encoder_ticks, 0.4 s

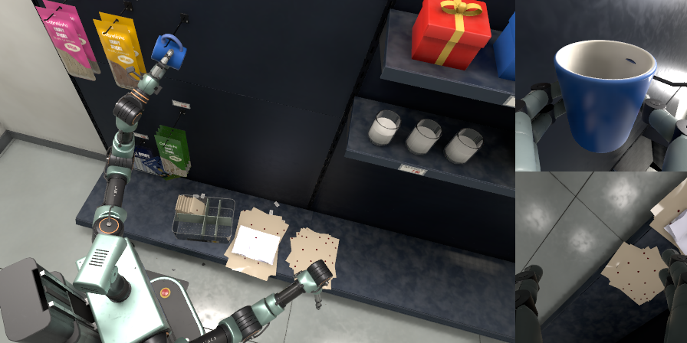R joints 57 0 58 0 -115 -90, 656 -237 515, 0 0 -100, 0 100 0, 126, tips 0 -75 146, 12 74 147, -12 74 147. L joints 70 64 107 30 -56 165, 491 539 1184, 82 29 49, -17 -70 69, 69, tips 0 45 145, 12 -42 146, -12 -41 146. Torso joints 242. Camera 206 -414 1989, 32 44 -84, 86 -51 6
2701,2048,2706,2047,738,1023,126,0,-75,146,12,74,147,-12,74,147,2842,2774,3262,2389,1414,3925,69,0,45,145,12,-42,146,-12,-41,146,242

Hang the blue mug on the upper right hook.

2701,2048,2707,2047,737,1023,126,0,-75,146,12,74,147,-12,74,147,2836,2778,3257,2389,1424,3928,54,0,6,135,12,-11,140,-12,-10,139,242
